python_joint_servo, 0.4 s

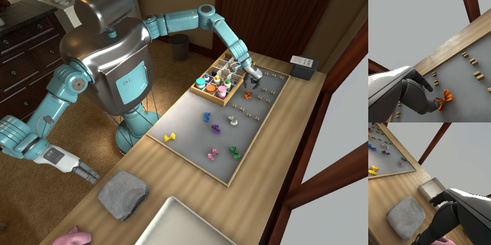R joints 12 65 47 122 81 -102 6, 417 -458 212, 0 0 -100, 99 17 0, 96, tips 15 -12 123, 21 106 124, 4 106 125. L joints 110 51 -105 83 62 -56 59, 684 357 73, 0 0 -100, -96 -26 0, 14, tips 15 -26 125, 15 -67 126, 6 -43 74. Torso joints 154. Base. Camera 850 -415 763, -39 45 -81, 81 58 -7
right.servo_j([0.215, 1.126, 0.827, 2.127, 1.421, -1.775, 0.099])
right.gripper.move(0.096)
right.move_thumb(0.015, -0.012, 0.123)
right.move_index(0.021, 0.106, 0.124)
right.move_middle(0.004, 0.106, 0.125)
left.servo_j([1.926, 0.898, -1.825, 1.447, 1.089, -0.974, 1.023])
left.gripper.move(0.014)
left.move_thumb(0.015, -0.026, 0.125)
left.move_index(0.015, -0.067, 0.126)
left.move_middle(0.006, -0.043, 0.074)
torso.move(0.154)
base.move(0.000, 0.000, 0.000)

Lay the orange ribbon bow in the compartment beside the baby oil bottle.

right.servo_j([0.211, 1.123, 0.822, 2.127, 1.416, -1.770, 0.097])
left.servo_j([1.844, 0.861, -1.862, 1.408, 1.020, -0.889, 1.098])
left.move_thumb(0.015, -0.026, 0.124)
torso.move(0.156)
